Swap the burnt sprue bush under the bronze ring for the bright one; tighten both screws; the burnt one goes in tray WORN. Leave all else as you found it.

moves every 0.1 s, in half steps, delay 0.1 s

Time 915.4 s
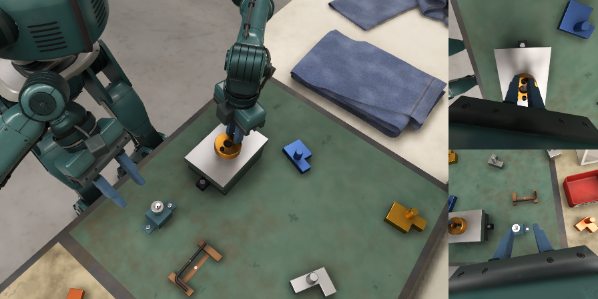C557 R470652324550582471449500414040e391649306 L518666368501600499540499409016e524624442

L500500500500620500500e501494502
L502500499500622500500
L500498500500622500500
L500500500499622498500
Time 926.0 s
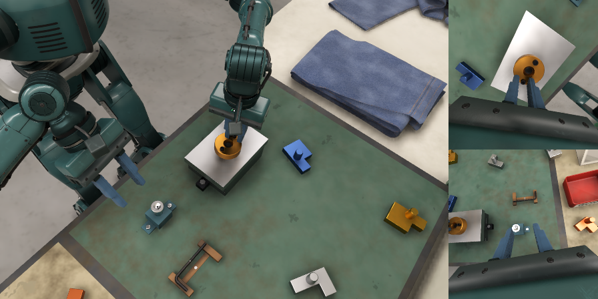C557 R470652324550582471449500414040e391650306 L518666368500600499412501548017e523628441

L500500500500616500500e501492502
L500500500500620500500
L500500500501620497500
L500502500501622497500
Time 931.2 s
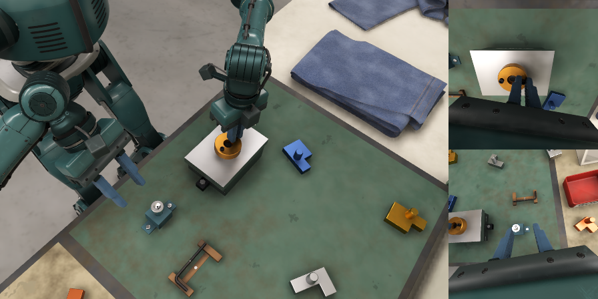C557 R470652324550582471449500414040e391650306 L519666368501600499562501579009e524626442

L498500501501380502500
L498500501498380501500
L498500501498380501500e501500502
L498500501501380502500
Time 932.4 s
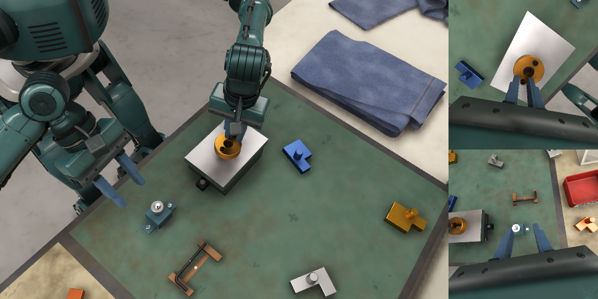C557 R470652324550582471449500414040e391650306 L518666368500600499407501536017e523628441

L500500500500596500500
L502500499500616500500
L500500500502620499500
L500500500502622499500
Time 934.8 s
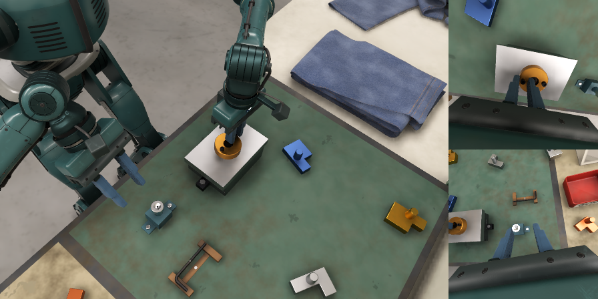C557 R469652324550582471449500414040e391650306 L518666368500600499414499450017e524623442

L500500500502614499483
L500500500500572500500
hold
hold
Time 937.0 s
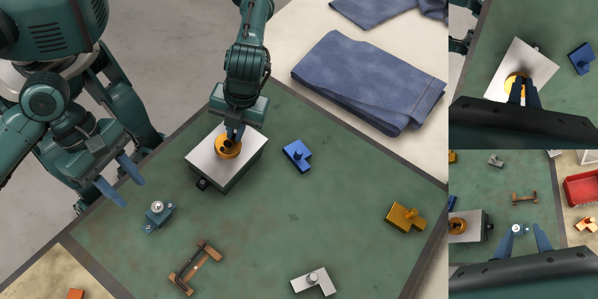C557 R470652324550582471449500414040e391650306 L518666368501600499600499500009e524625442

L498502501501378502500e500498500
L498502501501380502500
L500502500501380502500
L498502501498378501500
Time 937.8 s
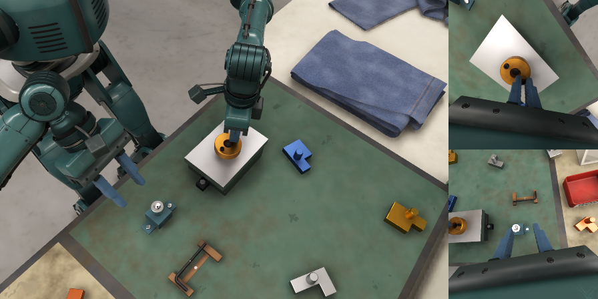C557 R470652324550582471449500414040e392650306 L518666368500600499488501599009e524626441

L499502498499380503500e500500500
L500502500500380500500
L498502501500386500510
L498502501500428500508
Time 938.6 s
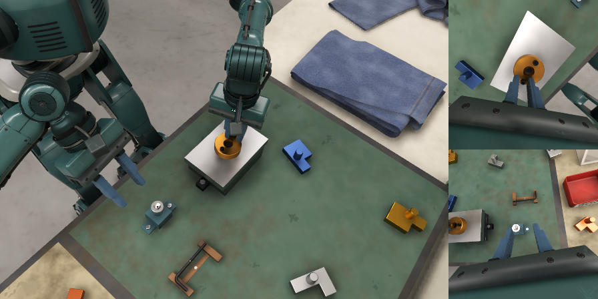C557 R469652324550582471449500414040e391649306 L518666368500600499406501534017e523627441

L500498500500548500500
L500496500500594500500
L500492500500612500500
L500488500500612500500e501488502
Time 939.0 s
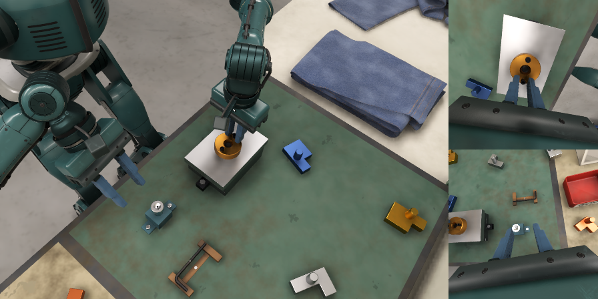C557 R470652324550582471449500414040e391649306 L518665368500600499437501578017e523627441

L500488500500612500500e501484497
L500490500499614498500e501486497
L500494500499614498500e501492502
L499494498502614499500
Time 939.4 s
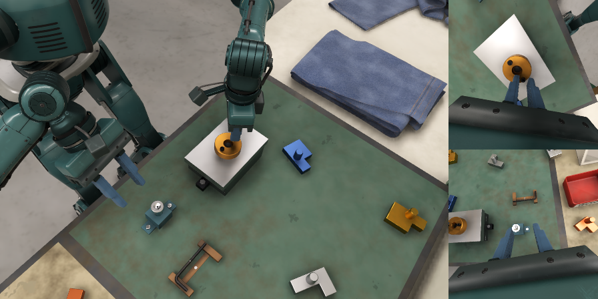C557 R470652324550582471449500414040e391649306 L518663368500600499526501596017e524624441

L497498495502614499500
L492500491500612500500
L491500489500614500500
L490500487500614500500e496494489
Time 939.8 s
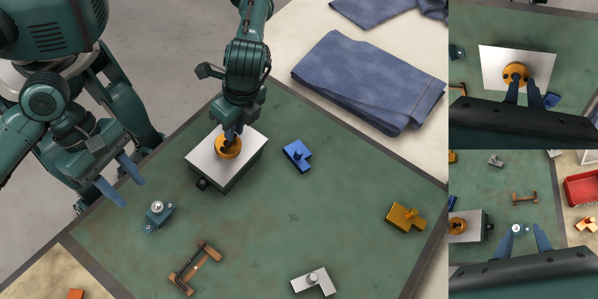C557 R470652324550582471449500414040e391649306 L517663366500600499589500545017e523624439

L488500484499614498500e495492487
L486500483499612498500e495492482
L486500483502612499500
L487500485502612499500
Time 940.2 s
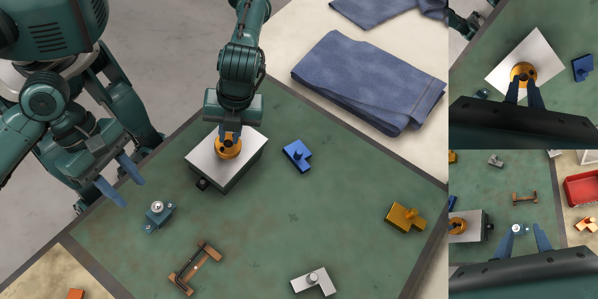C557 R470652324550582471449500414040e391650306 L514663362500600500593500464017e522622436

L487500485499614498500
L490500487499614498500
L492500491500612500500e497494490
L493500492500614500500e496490493
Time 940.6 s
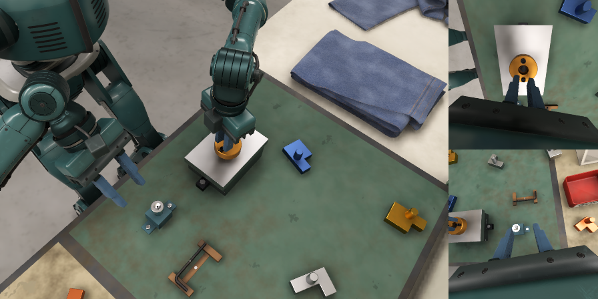C557 R470652324550582471449500414040e391649306 L512663360500600499545499411017e520622433

L498502497500614500500
L500506500499612498500
L500508500499614498500
L500510500502614499500
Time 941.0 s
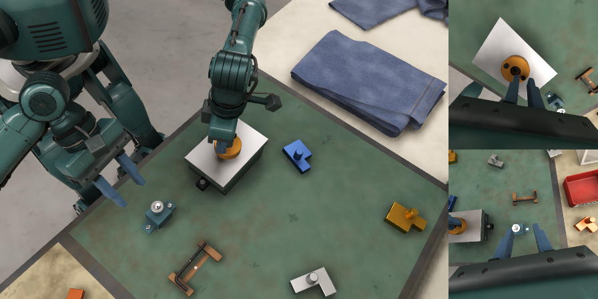C557 R470652324550582471449500414040e391649306 L512664359500600499454499411017e520622433

L500512500502614499500e502500499
L500512500500614500500e502498503
L500506500500614500500e502498503
L500504500499604498483
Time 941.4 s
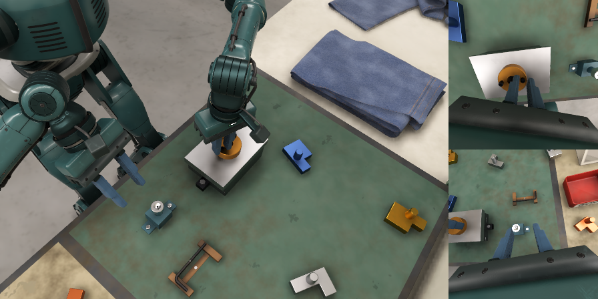C557 R470652324550582471449500414040e391649306 L511666359500600500406500466017e520622433

L500502500499566498500
hold
L498500501501504502500
hold
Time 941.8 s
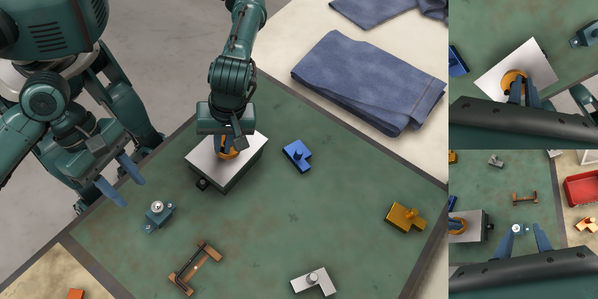C557 R470652324550582471449500414040e391649306 L512666359500600499400500495009e520622433

hold
L500500500500450500500
L499500498500400500500
L500500500498380501500e502498499
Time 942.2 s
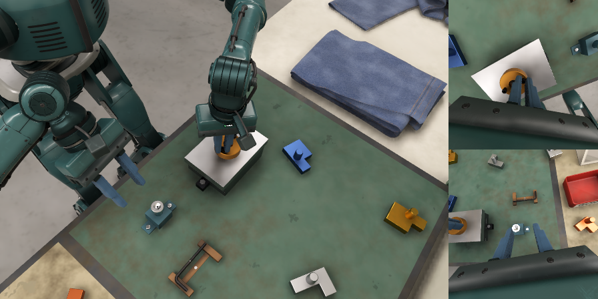C557 R470652324550582471449500414040e391649306 L512666359500600500408500460009e520623433

L500500500498380501500
L500500500500380500500
L500500500501380502500
L500500500499378503500
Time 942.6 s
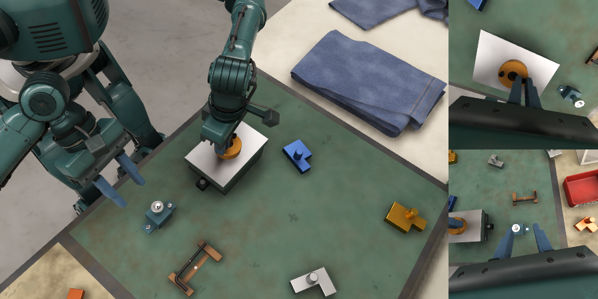C557 R469652324550582471449500414040e391650306 L512666359500600499485499401009e520623433

L500500500498378501500e501502502
L500500500500378500500
L500500500500378500500
L500500500501378502500e499502498
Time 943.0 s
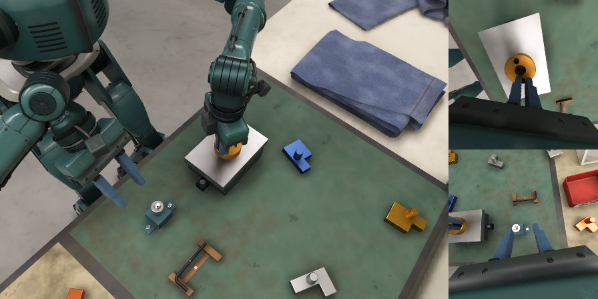C557 R470652324550582471449500414040e391650306 L512666359501600499559499419009e520624433

L500500500501378502500
L500500500500378500500
L500500500498378501500e501502502
L498502501498380501500
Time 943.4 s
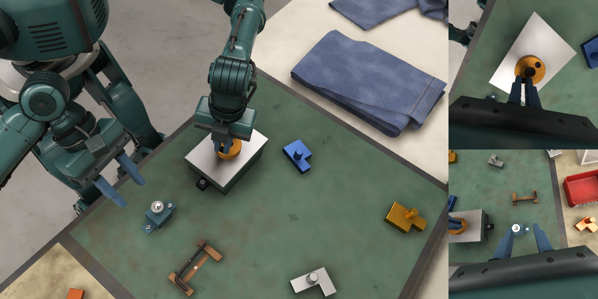C557 R470652324550582471449500414040e391650306 L512666359501600499600499497009e520625433

L498502501501380502500
L498502501501378502500e499502498
L498502501499378503500
L498502501498380501500
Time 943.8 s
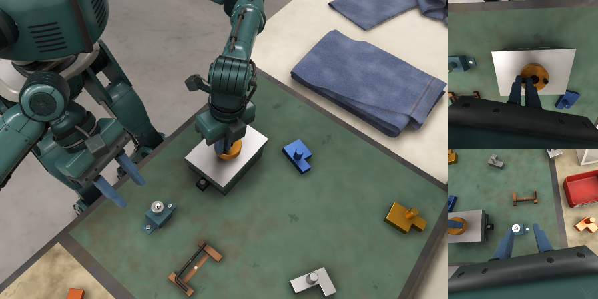C557 R470652324550582471449500414040e391649306 L512666359501600499556501583009e520625433

L498502501501380502500
L498502501501378502500e499502498
L498502501498380501500
L498502501498380501500
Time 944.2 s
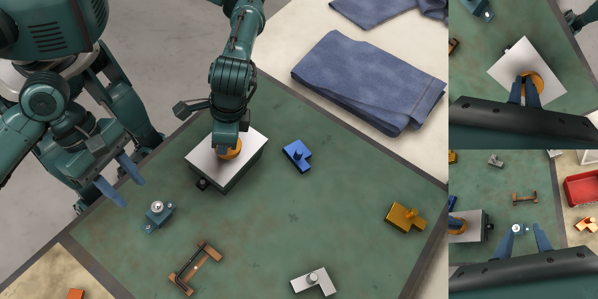C557 R470652324550582471449500414040e391649306 L512666359501600499471501596009e520626433

L497502499499378503500
L497502499501378502500
L499502498501388502510e498502497
L499502498498430501508
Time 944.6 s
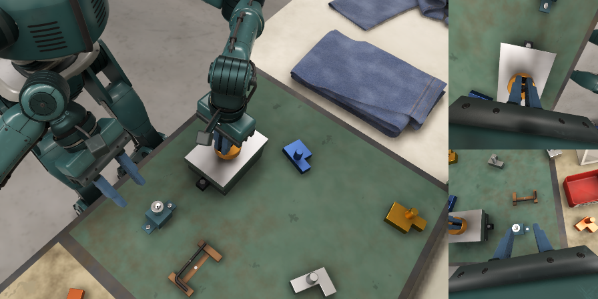C557 R470652324550582471449500414040e391649306 L512666359500600500413500548014e519628432

L500500500500474500500
hold
L500498500500508500500
L500500500500550500500
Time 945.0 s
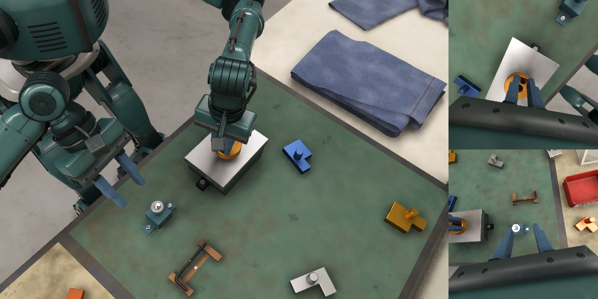C557 R470652324550582471449500414040e391649306 L512666359500600499410501544017e519628432

L500500500500596500500
L500500500500618500500
L500500500500620500500
L500500500499620498500e503492505
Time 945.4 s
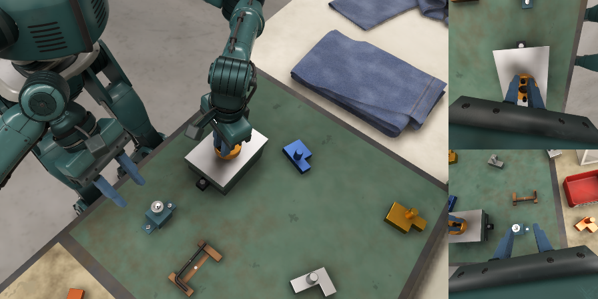C557 R470652324550582471449500414040e391649306 L512666359500600499474501597017e520628432

L500500500499622498500
L500500500502620499500
L500500500502620499500e501488502
L500500500500622500500
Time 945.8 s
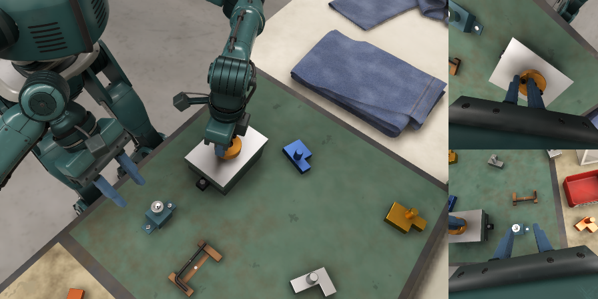C557 R470652324550582471449500414040e391649306 L511666359500600499550500587017e520626433

L500498500500622500500
L500502500502620499500
L500500500501620497500
L500500500500620500500
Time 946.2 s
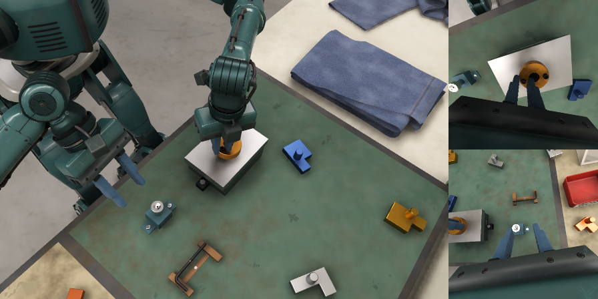C557 R470652324550582471449500414040e391649306 L511666359501600499599499515017e520625433

L500500500500620500500e502490503
L500500500500620500500
L501500502499622498500
L500500500499622498500
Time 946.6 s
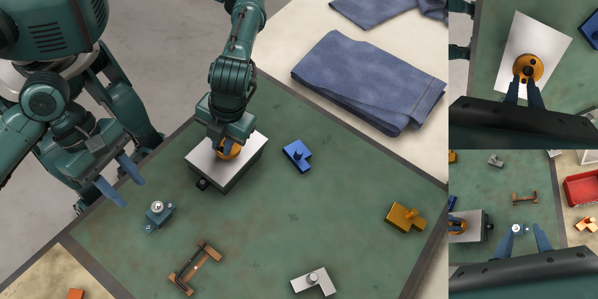C557 R469652324550582471449500414040e391650306 L512666359500600499565499424017e520624433

L500500500502622499500
L500500500502620499500e500492500
L500500500499620498500
L500500500499622498500
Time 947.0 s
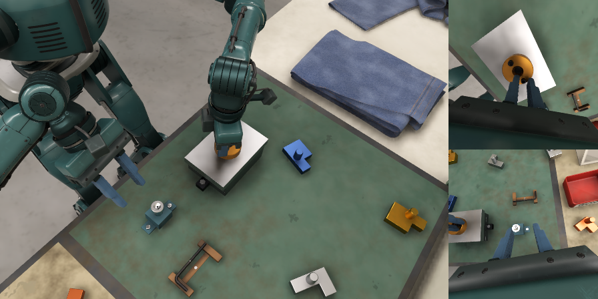C557 R469652324550582471449500414040e391650306 L512666359500600499492499400017e520623433

L500500500500620500500
L500500500502622499500e500494500
L500500500500622500500
L500500500500622500500
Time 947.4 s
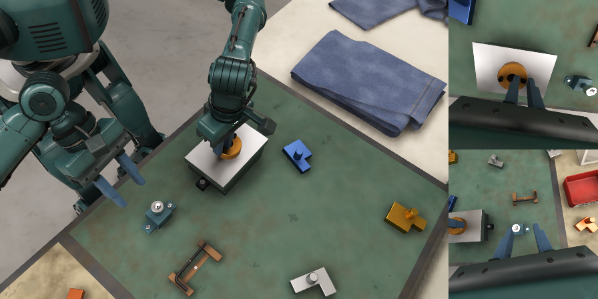C557 R470652324550582471449500414040e391649306 L511666359500600499412499453017e520623433

L500500500500612500483
L500500500499572498500
hold
L499500498500504500500
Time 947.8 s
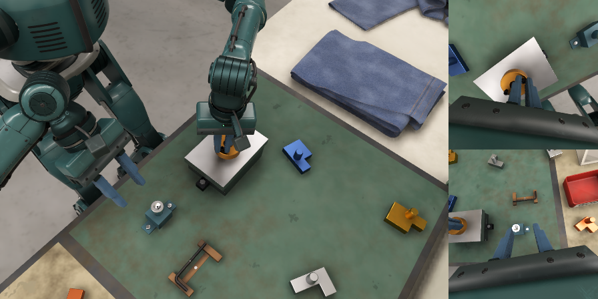C557 R470652324550582471449500414040e391650306 L512666359501600499400500495008e520623433

hold
hold
L499500498500450500500e501494502
L499500498498400501500
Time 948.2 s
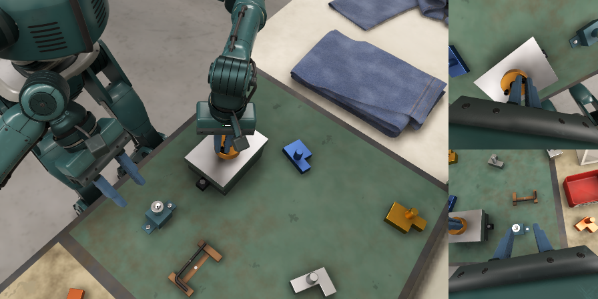C557 R470652325550582471449500414040e391649306 L512666359501600499404500471008e520622433

L499500498498380501500
L500500500499378503500
L500500500499378503500e501502502
L500500500500378500500
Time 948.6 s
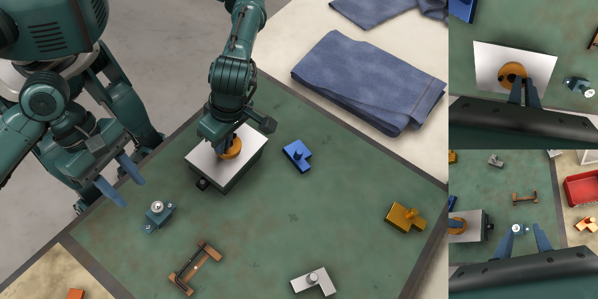C557 R469652324550582471449500414040e391650306 L512666359500600499463499407008e520623433

L500500500500378500500
L500500500500378500500e500498500
L500500500501380502500
L500500500499378503500
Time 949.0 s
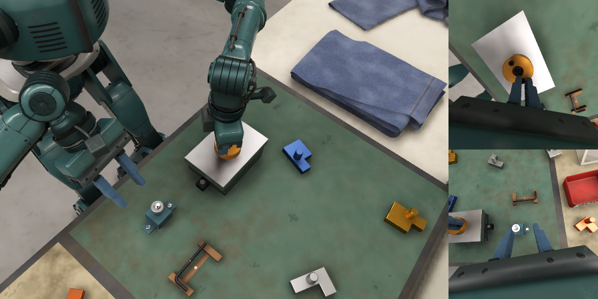C557 R470652324550582471449500414040e391649306 L512666359500600499539499408008e520623433

L500500500498378501500
L500500500500380500500e500500500
L500502500501380502500
L498502501501378502500
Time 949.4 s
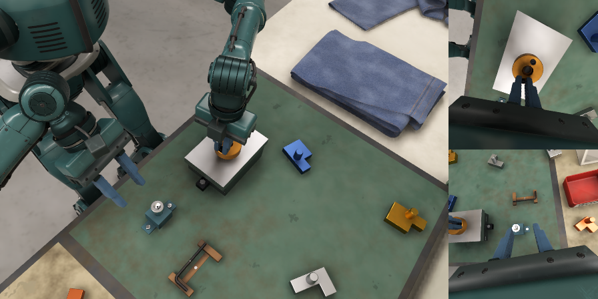C557 R469652324550582471449500414040e392650306 L512666359501600499597499474008e520624433

L498502501501378502500
L498502501498380501500e501502502
L498502501498380501500
L498502501499380503500
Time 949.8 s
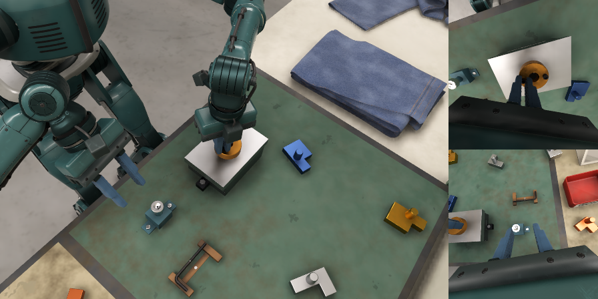C557 R470652324550582471449500414040e391649306 L512666359501600499573500568008e520625433

L498502501501380502500
L498502501501378502500e498506497
L498502501499378503500
L498502501499380503500
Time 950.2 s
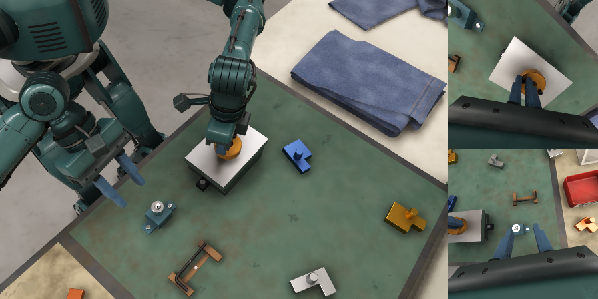C557 R470652324550582471449500414040e391649306 L512666359501600499493501600008e520626432

L498502501499378503500e500506500
L497502499500378500500
L497502499500378500500
L497502499499388503510e499506498
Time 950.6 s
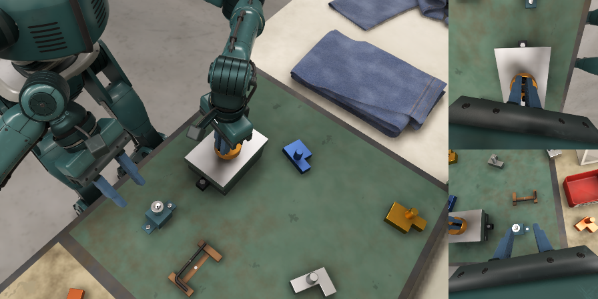C557 R470652324550582471449500414040e391650306 L512666359501600499418501557009e519628432

L497502499499430503509
L502500499500474500500
hold
L500498500500508500500
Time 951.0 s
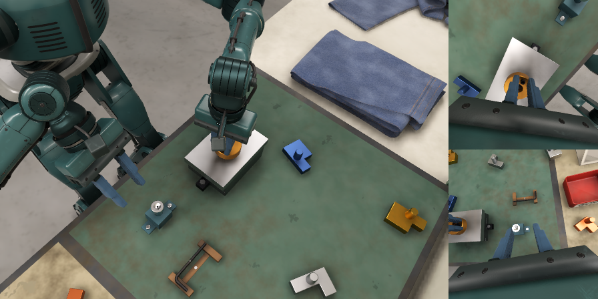C557 R470652324550582471449500414040e391650306 L512666359500600500408500538017e519628432

L500500500500550500500
L500500500499594498500
L500500500499616498500
L500500500500620500500e502492503
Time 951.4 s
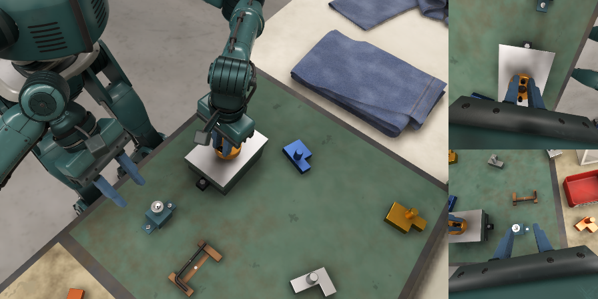C557 R470652324550582471449500414040e391650306 L512666359500600499453501588017e520628432

L500500500502622499500
L500500500502622499500
L500500500500622500500
L500500500500622500500e502492503
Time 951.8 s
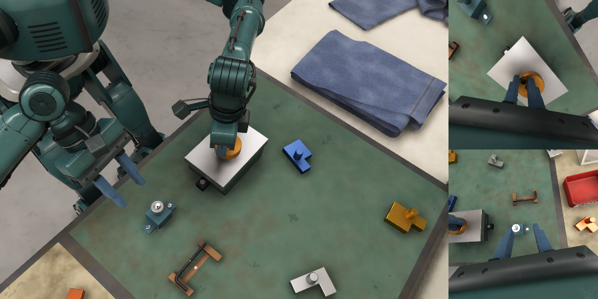C557 R470652324550582471449500414040e391649306 L512666359500600499529501596017e520627432

L500500500500622500500
L500500500501622497500
L500500500499620498500
L500500500500622500500e502490503
